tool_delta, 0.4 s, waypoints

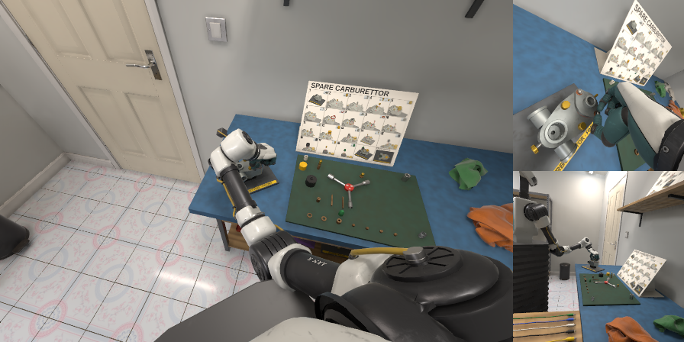R 19 597 534, 3 100 3, 69 -5 72, 0, tips 18 35 105, 19 56 108, 6 43 73, -10 41 65, -21 39 59. Base. Head -26 49. Camera 694, 0 76 65, 100 0 0

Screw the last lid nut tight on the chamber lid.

R500500500500499515499t500505499i501495498m500500497r500500499l500501498 B500500501 E501500
